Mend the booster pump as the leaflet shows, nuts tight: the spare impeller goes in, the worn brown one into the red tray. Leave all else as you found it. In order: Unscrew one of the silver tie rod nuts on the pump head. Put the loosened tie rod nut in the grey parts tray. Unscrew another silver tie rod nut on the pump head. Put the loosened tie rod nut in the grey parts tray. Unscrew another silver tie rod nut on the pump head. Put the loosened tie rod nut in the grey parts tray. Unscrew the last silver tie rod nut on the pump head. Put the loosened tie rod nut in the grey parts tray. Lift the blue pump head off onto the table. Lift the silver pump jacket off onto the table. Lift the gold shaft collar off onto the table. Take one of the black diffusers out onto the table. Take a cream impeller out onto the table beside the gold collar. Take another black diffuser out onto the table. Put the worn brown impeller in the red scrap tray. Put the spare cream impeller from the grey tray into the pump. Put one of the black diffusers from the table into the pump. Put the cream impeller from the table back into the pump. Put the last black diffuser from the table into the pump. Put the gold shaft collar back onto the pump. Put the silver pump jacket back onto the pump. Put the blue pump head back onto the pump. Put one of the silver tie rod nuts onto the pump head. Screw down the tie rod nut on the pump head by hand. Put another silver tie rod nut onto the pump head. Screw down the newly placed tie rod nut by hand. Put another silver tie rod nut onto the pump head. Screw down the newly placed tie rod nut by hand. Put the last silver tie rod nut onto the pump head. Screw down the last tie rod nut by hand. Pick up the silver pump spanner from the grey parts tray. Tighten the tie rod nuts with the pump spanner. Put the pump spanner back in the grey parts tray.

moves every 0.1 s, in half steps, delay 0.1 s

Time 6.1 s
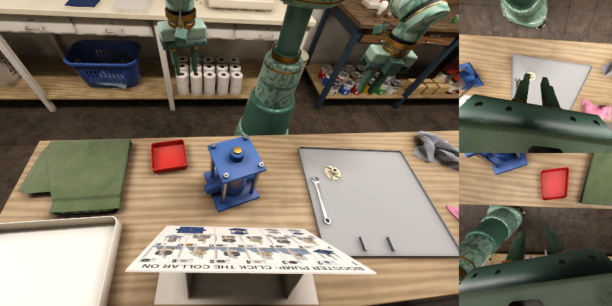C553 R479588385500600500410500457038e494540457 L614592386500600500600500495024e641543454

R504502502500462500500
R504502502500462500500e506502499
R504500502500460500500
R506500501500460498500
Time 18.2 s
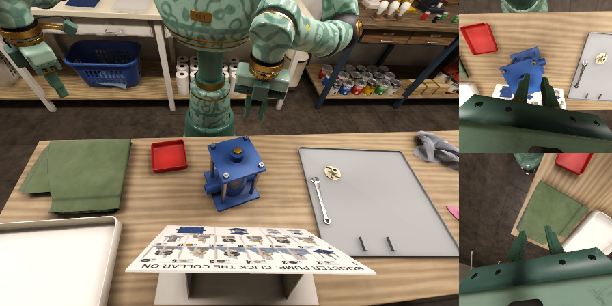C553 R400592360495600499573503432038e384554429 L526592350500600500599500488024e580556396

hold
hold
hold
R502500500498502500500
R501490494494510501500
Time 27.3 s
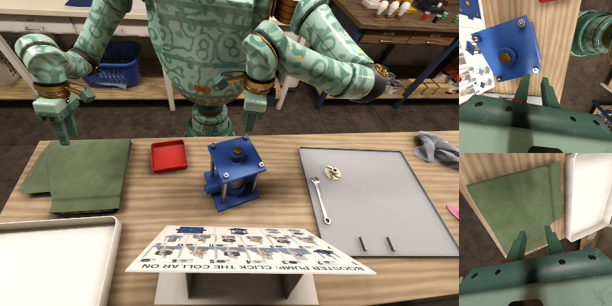C553 R399620342494593465513466407038e383608420 L525602352500600500512500599024e592570364

hold
L500500502500500500500
hold
hold
L500498500
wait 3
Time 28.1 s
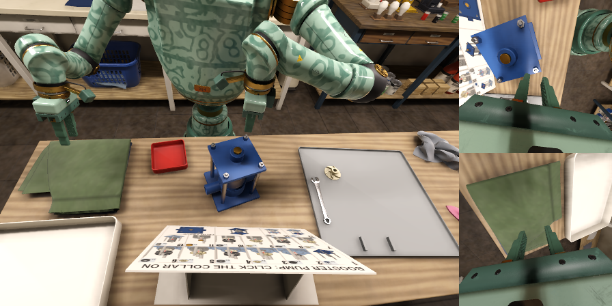C553 R399620342494593465513466407038e383608420 L525602352500600500512500599024e592570364

L498520502
L498542502
L498546502
L498536500
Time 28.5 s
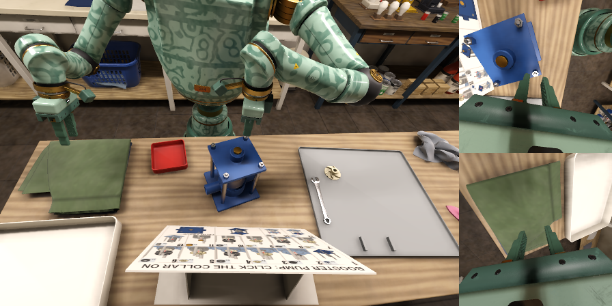C553 R400620342494593465513466407038e383608420 L525609352500600500512500599024e592576366

L498530502
L500526502
L502524500
L500522500
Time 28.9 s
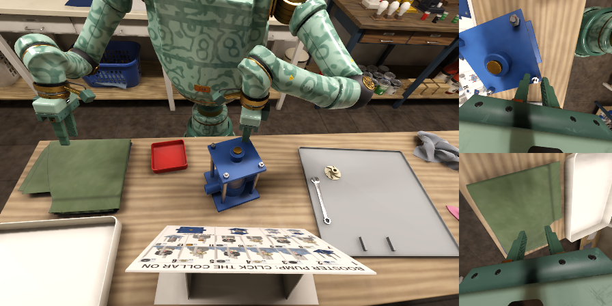C553 R399620342494593465513466407038e383608420 L524615352500600500512500599024e592581369

hold
L500504502
hold
hold
L500500500
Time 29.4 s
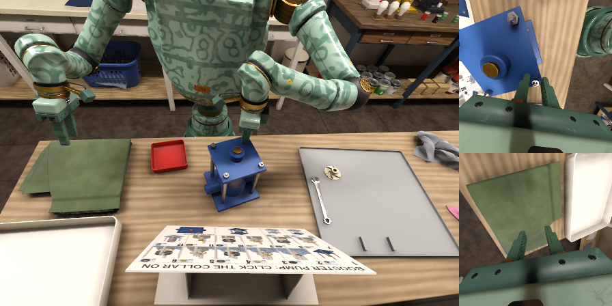C553 R399620342494593465513466407038e383608420 L524617352500600500512500599024e592582369

L500498500502502500476
hold
L500498500500500500500
hold
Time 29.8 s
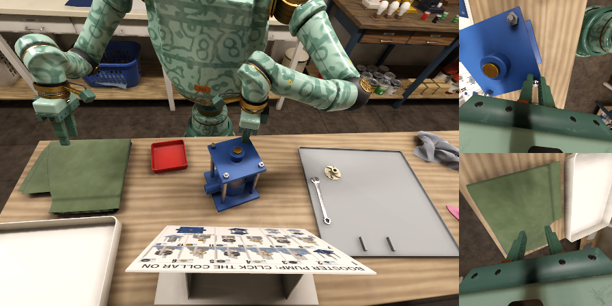C553 R400620342494593465513466407038e383608420 L524617352500600500513500599012e591582369

L500498500500492500500
L500498500500454500500
L500498500500412500500
L500498502500392498500e509474493
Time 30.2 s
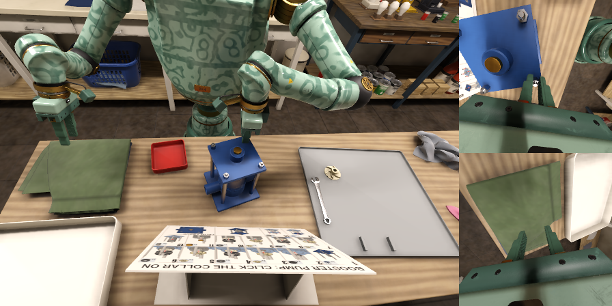C553 R400620342494593465513466407038e383608420 L524617352500600500481500598012e593579368

L500498502500388498500
L500498502500388498500
L500498502500388498500
L500498502500388498500e505476493
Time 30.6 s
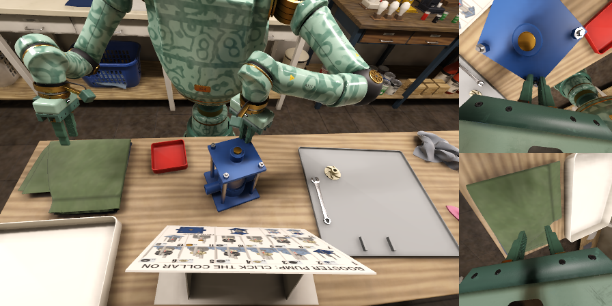C553 R400620342494593465513466407038e384608420 L524616352500600500415500553012e594574367

L500498504500388500500
L498498504500388500500
L498498504502388498500
L498498504502388498500
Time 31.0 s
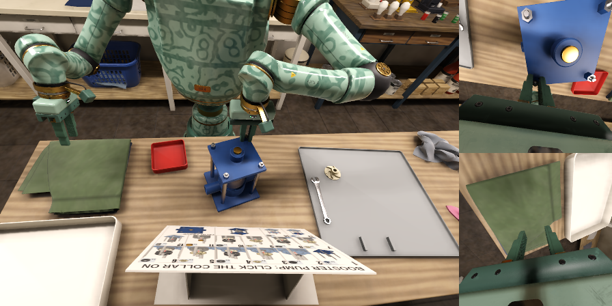C553 R400620342494593465513466407038e384608420 L525616352500600500404500473012e595568366

L496498504502388500500
L496498502500388500500e499482494
L496498502500388500500
L496498502500388498500
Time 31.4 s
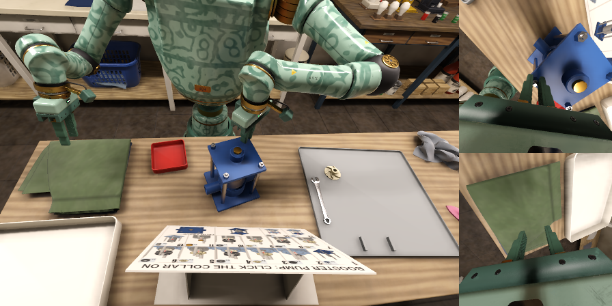C553 R400620342494593465513466407038e383608420 L525616352500600500454500411012e596564365

L496498502500388498500
L496498500500388500500
L496498500500388500500
L496498500500388500500
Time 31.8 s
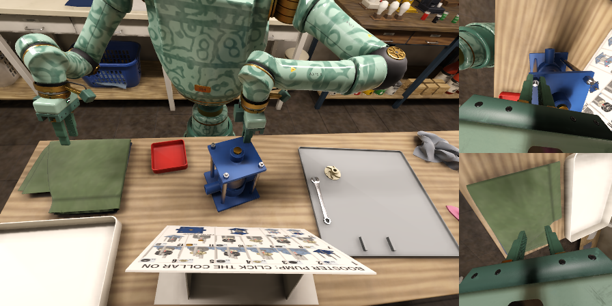C553 R400620343494593465513466407038e383608420 L525616352500600500543500410012e596558364

L496498500500388500500e500486498
L496498498500388500500
L496498498500388500500
L496498498500388500500
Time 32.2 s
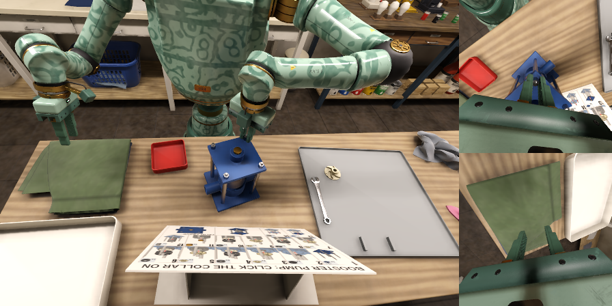C553 R400620343494593465513466407038e383608420 L525616353500600500592500460012e596555363

L498498498500388498500
L498498498500388498500
L498498498498394498500
L500498498498432498500
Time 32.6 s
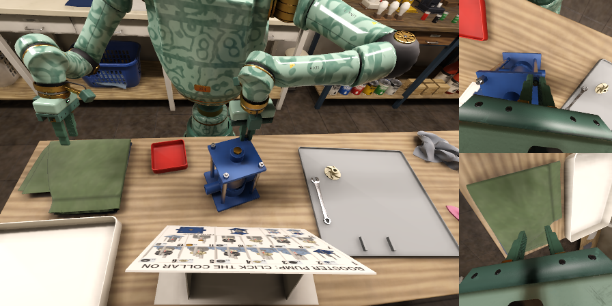C553 R400620342494593465513466407038e383608420 L524616353500600501592500539012e595550363

L500498498
hold
hold
L500498498500500500514
L500498498500500500509
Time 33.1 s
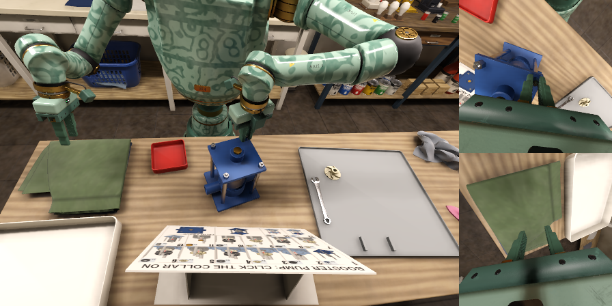C553 R399620342494593465513466407038e383608420 L524616353500600500587500549012e595550363

hold
hold
L500498500500526500500
L500498500500568500500
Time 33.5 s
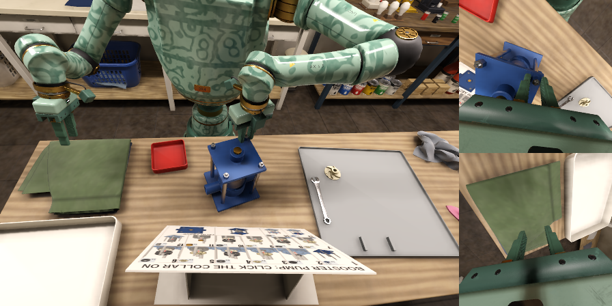C553 R399620342494593465513466407038e383608420 L524616352500600500588500547021e595550363

L500500502500598500500e502524502
L500500502500608502500
L500500500500610502500
L500500500500610500500
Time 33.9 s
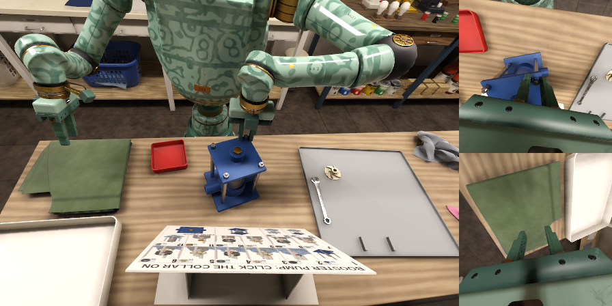C553 R399620342494593465513466407038e383608420 L524616352500600501598500480021e596554363

L500500502500610500500
L500500500500610502500
L500500502500610502500
L502500502500610500500
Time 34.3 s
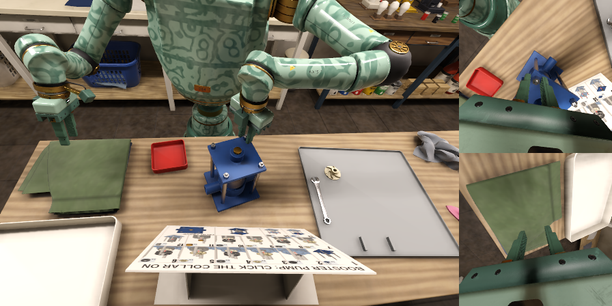C553 R399620342494593465513466407038e383608420 L524616352500600501553501415021e596558364

L500498500498610500500
L500500500500610502500e496526504
L500500500500610502500
L500500500500610500500
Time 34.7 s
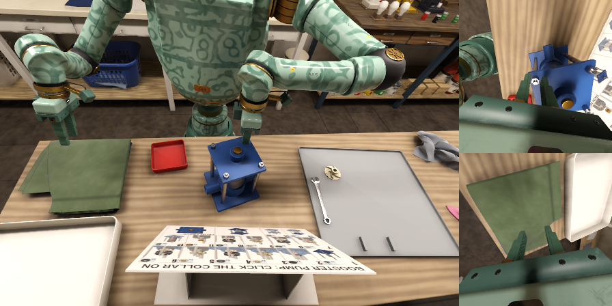C553 R399620342494593465513466407038e383608420 L524616352500600501466500406021e596563365

L500498502498612500500
L500500502500610502500
L500500502500610502500e497528506
L500500500500610500500
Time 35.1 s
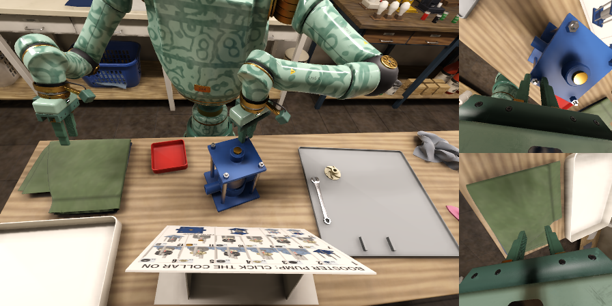C553 R399620342494593465513466407038e383608420 L524616352500600500413500451021e595567366

L500500500500610500500
L500498500500610502500
L500500502500610502500
L500500502500610502500e493530507
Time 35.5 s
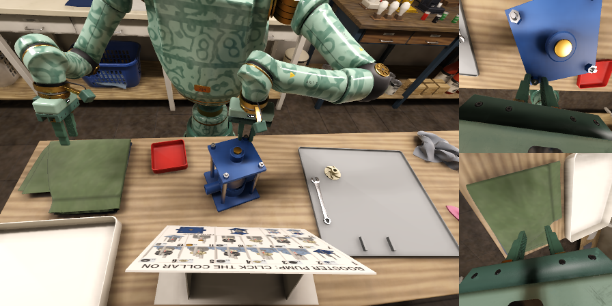C553 R399620342494593465513466407038e383608420 L524616352500600501404500528021e595572366

L500500500500610500500
L500500500500610500500
L500500500500610502500
L500500502500610502500
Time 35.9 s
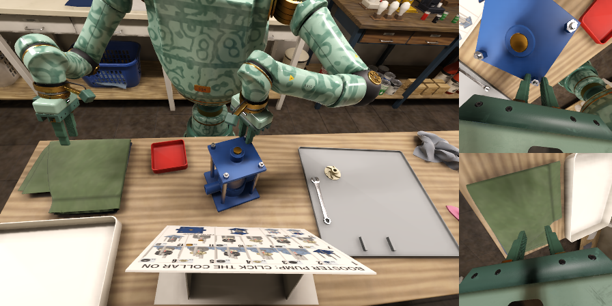C553 R399620342494593465513466407038e383608420 L524616352500600500454500589021e593578368

L500500502500586502500e491526509
L500498500500544500500
hold
L500500500
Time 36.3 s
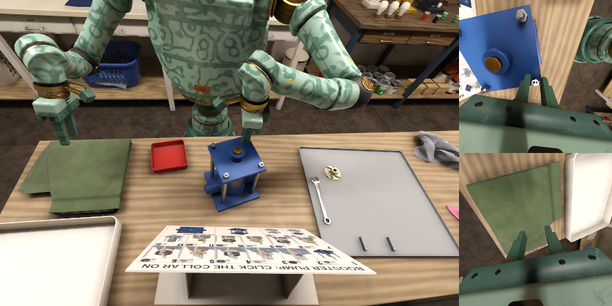C553 R399620342494593465513466407038e383608420 L524616352500600501502499600021e592581369

L500500502498500500479
L500500502
hold
hold
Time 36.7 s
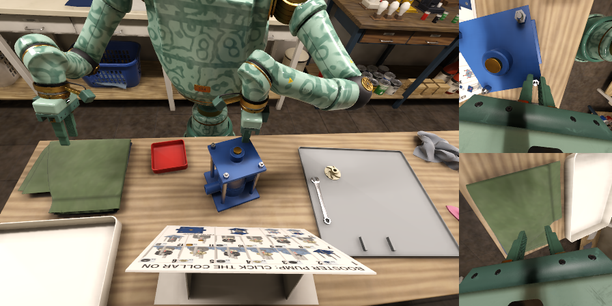C553 R399620342494593465513466407038e383608420 L524616352500600500502500600012e592581369

L500500500500474500500
L500500500500432500500
L500498502500402500500
L500498502500392500500e507474493
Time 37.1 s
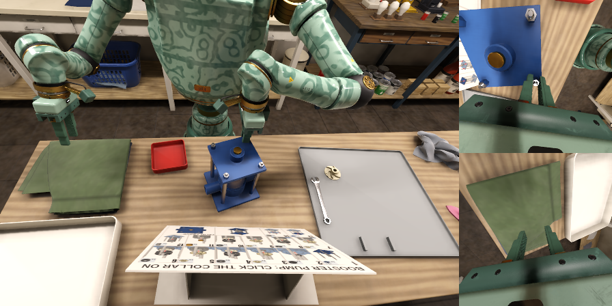C553 R400620342494593465513466407038e384608420 L524616352500600500471500596012e593578368

L500498502502390498500
L500498502502390498500
L500498504500388498500
L500498504500390500500e506478495
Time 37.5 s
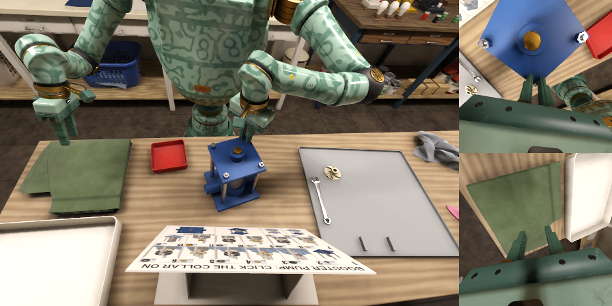C553 R400620342494593465513466407038e384608420 L524616352500600500411500545012e595572366

L498498504500392500500
L498498504500390500500
L498498504500390500500
L498498504502390498500
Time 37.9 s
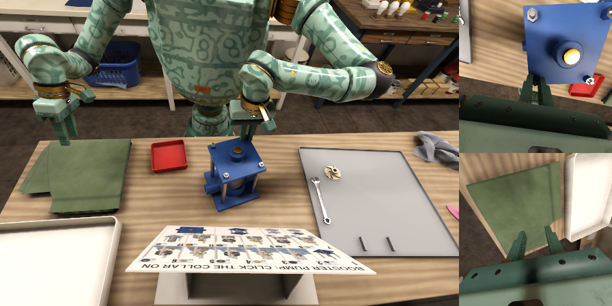C553 R400620342494593465513466407038e383608420 L525616352500600500406500467012e596567365

L496498504502390498500
L496498504500390500500e500484496
L496498504500390500500
L496498502500390500500
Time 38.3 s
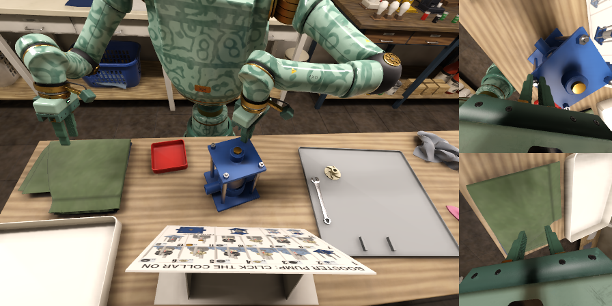C553 R400620342494593465513466407038e383608420 L525616352500600500459500409012e596562365

L496498502500392500500
L496498502500390500500
L496498502500390500500
L496498500502390500500
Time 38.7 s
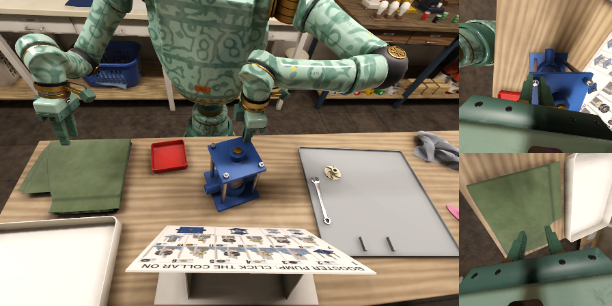C553 R400620342494593465513466407038e383608420 L525616352500600500537500407012e596558364

L496498500500390500500
L496498500500390500500e496486496
L496498500500390500500
L498498500500390500500
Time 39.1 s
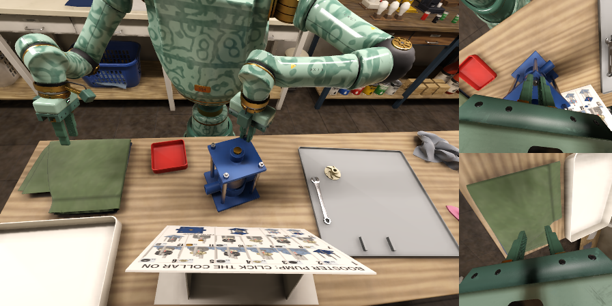C553 R400620342494593465513466407038e383608420 L525616353500600500593500462012e596554363

L498498498500390498500
L498498498500390498500
L498498498500414500500
L500498500500458500500
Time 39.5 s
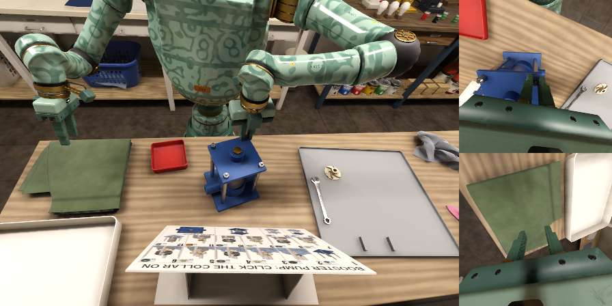C553 R400620342494593465513466407038e383608420 L524616353500600500592500539012e595549363

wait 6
L500496500
hold
hold
L500496500500498500515
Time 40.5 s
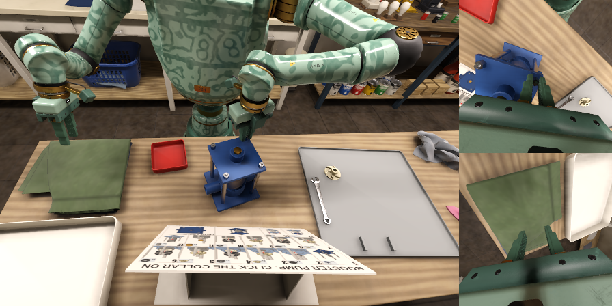C553 R400620342494593465513466407038e383608420 L524616353500600500588500548012e595549363

L500496500500498500509
hold
hold
L500500500500526500500
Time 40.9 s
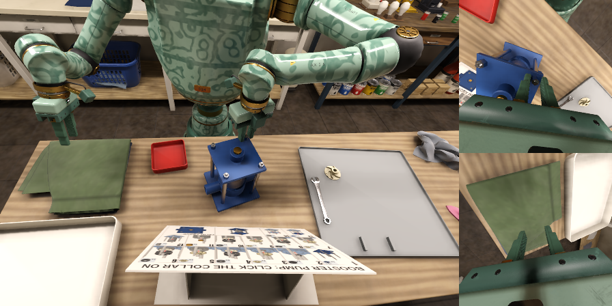C553 R399620342494593465513466407038e383608420 L524615352500600500587500549021e595549363

L500500500500568500500
L500500502500598500500
L500500502500608500500
L500500502500610500500e504526504
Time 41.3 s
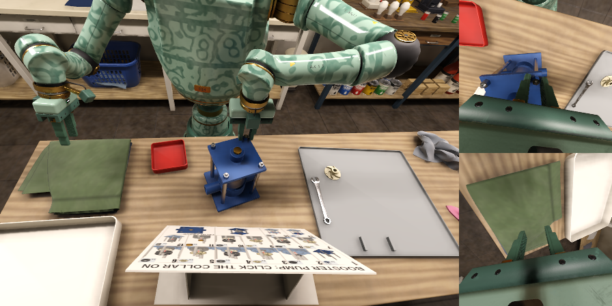C553 R399620342494593465513466407038e383608420 L524615352500600500599500489021e595552363

L500500500500610502500
L500500500500610502500
L500500500500610500500
L500500502500610500500
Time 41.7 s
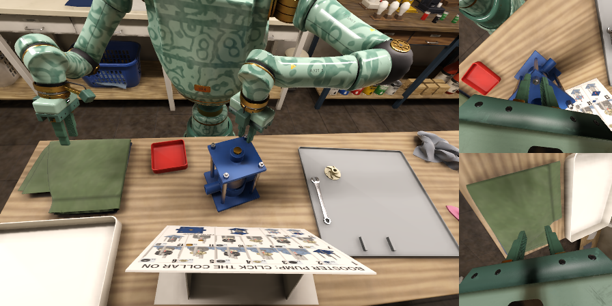C553 R400620342494593465513466407038e383608420 L524616352500600500561500421021e596557363

L500500502500610500500
L502500500500610502500
L500500500500610502500
L500500500500610500500e500526504
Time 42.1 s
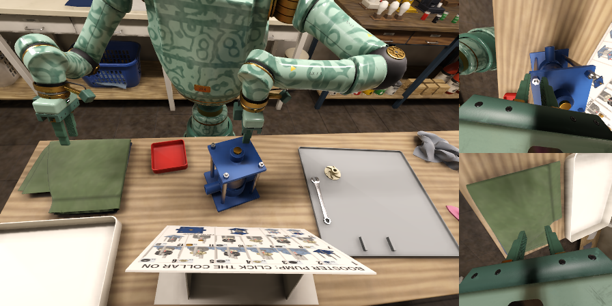C553 R400620342494593465513466407038e383608420 L524616352500600500485500401021e596561364

L500498500500610500500
L500500500500610502500
L500500502500610502500
L500500502500610502500
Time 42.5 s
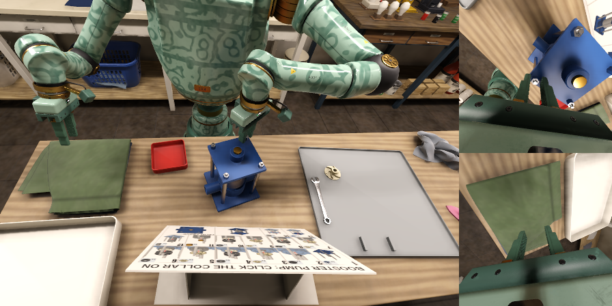C553 R400620342494593465513466407038e383608420 L524616352500600501413500451021e595566365

L500498500498610500500
L500500500498610500500e494528505
L498500502500610502500
L500500502500610502500
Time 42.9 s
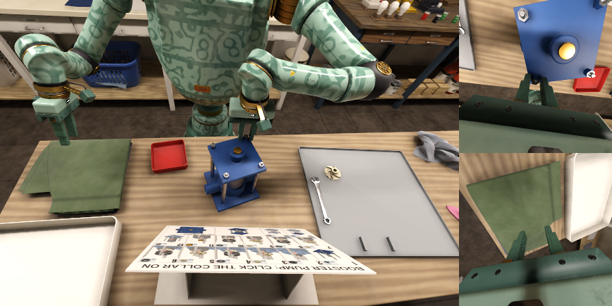C553 R399620342494593465513466407038e383608420 L524616352500600500402500519021e595571366

L500500500500610500500
L500500500500610500500e493530507
L500500500500610502500
L500500500500610502500
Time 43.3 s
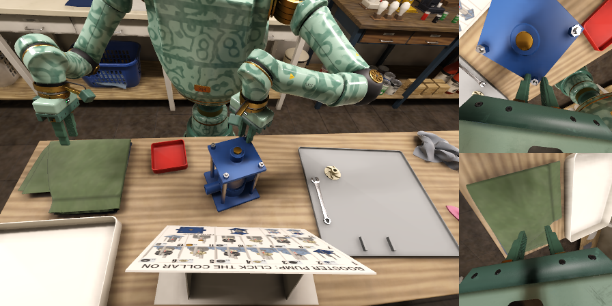C553 R399620342494593465513466407038e383608420 L524616352500600500446500584021e593577368

L500500502500610500500
L500500502500586500500
L500498500500542500500
L500498500500512500500
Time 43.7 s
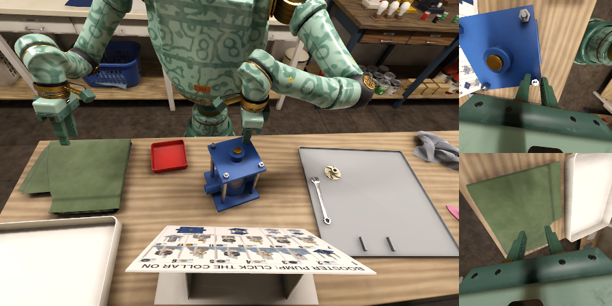C553 R399620342494593465513466407038e383608420 L524616352500600500501500600021e592580368

hold
L500500502500498500479
hold
L500500500500500500500
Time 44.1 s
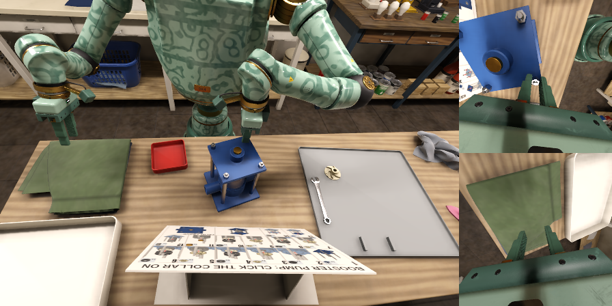C553 R399620342494593465513466407038e383608420 L524616352500600500502500600012e592580368

hold
L500500502500476500500e500500500
L500500502500432500500
L500500502500402500500
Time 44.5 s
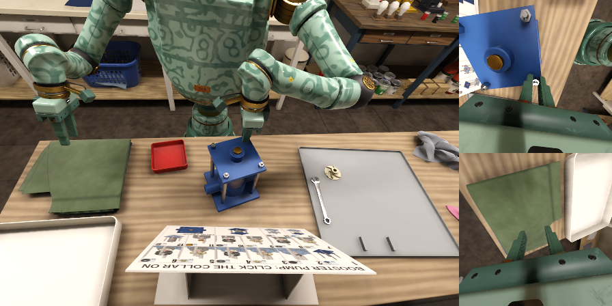C553 R400620342494593465513466407038e383608420 L524616352500600500480500598012e593579368

L500500502500392498500
L500500502500388498500e505474493
L500500502500390500500
L500500504500390500500
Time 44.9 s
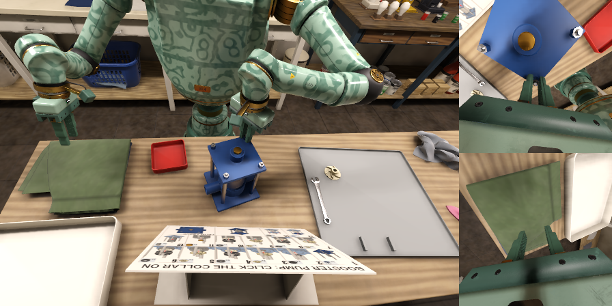C553 R400620342494593465513466407038e384608420 L524616352500600500416500554012e594573367

L500500504502390498500
L498500504502390498500
L498500504500390498500e501480494
L498500504500390500500
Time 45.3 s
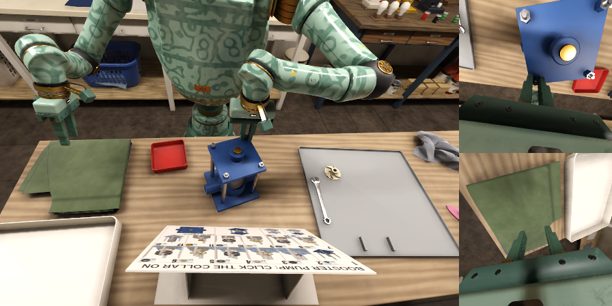C553 R400620342494593465513466407038e384608420 L525615352500600500403500476012e595568366

L498500504500390500500
L496500504502392500500
L496500504502390500500
L496500504500390500500
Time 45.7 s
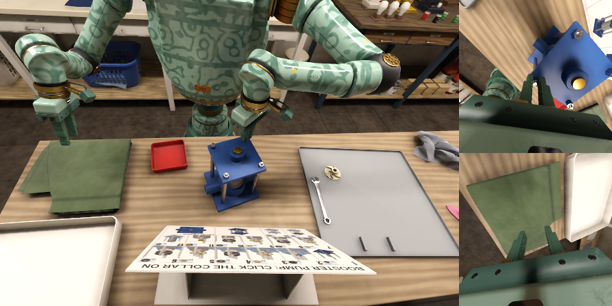C553 R400620342494593465513466407038e384608420 L525615352500600500450500414012e596563365

L496498502500390498500
L496498502502390500500e495484494
L496498502500390500500
L496498502500390500500
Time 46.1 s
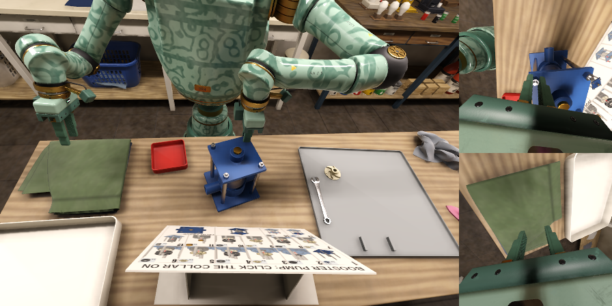C553 R400620342494593465513466407038e383608420 L525615352500600500527500404012e596558364

L496500502500390500500
L496500500500390500500
L496498500500390500500
L498498500500392500500
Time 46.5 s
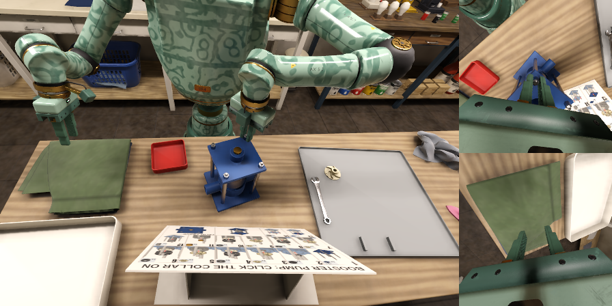C553 R400620342494593465513466407038e383608420 L525615352500600500588500453012e596554363

L498498500500390500500
L498498500500390498500e496486496
L498498500500390498500
L498498500500414500500
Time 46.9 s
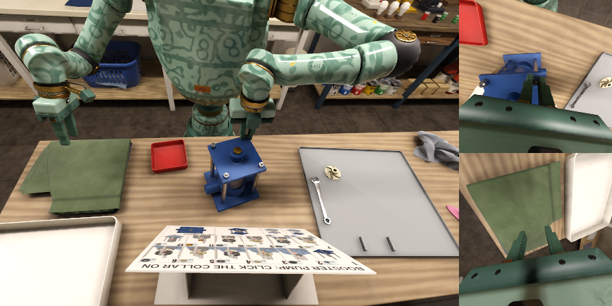C553 R400620342494593465513466407038e383608420 L524615353500600501595500531012e595550363

L500498500500456500500
hold
hold
L500500500500502500514
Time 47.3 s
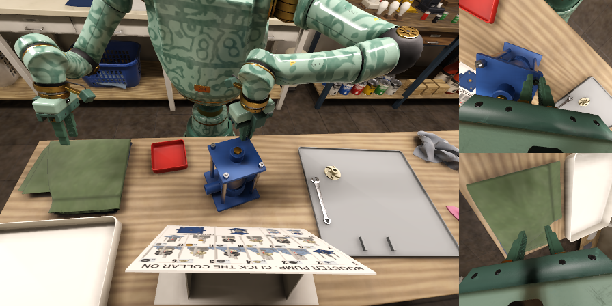C553 R399620342494593465513466407038e383608420 L524615353500600501587500549012e595549363

L500500500500500500509
hold
hold
L500498502500508500500
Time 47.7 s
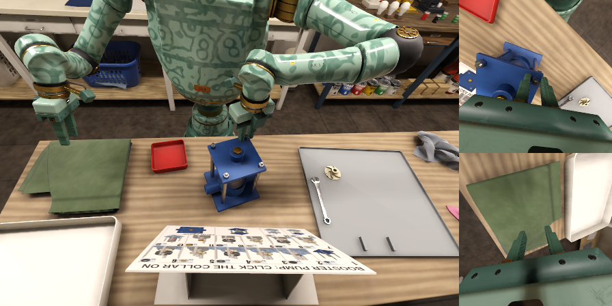C553 R399620342494593465513466407038e383608420 L524615352500600501587500549021e595549363

L500498502498546500500
L500500502500586500500
L500500500500606500500
L500500500500610502500
